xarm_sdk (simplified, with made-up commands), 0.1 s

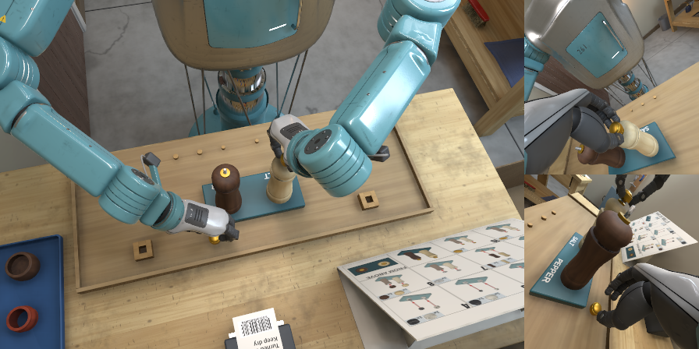R 512 -174 72, 0 0 -100, 37 93 0, 31, tips 15 24 125, 23 70 125, 6 70 125. L 451 -14 204, 0 0 -100, 97 24 0, 17, tips 14 -31 124, 24 -62 125, 6 -63 125. Base. Camera 735 -155 819, -39 13 -91, 24 97 4
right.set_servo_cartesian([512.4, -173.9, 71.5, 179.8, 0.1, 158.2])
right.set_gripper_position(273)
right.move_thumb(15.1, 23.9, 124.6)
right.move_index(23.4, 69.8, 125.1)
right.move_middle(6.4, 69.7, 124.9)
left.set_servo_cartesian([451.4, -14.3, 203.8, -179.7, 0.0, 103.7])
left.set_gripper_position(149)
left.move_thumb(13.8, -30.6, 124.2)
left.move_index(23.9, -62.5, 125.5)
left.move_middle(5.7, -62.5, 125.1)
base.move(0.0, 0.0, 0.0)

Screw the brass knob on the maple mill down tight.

right.set_servo_cartesian([512.6, -174.0, 71.8, 179.8, 0.1, 158.2])
right.set_gripper_position(277)
right.move_thumb(15.2, 23.9, 125.2)
right.move_middle(6.3, 69.1, 125.2)
left.set_servo_cartesian([452.0, -14.2, 204.8, -180.0, 0.0, 105.5])
left.set_gripper_position(160)
left.move_thumb(13.8, -29.6, 124.2)
left.move_index(23.9, -64.1, 125.5)
left.move_middle(5.7, -63.6, 125.1)
base.move(0.0, -0.1, 0.0)
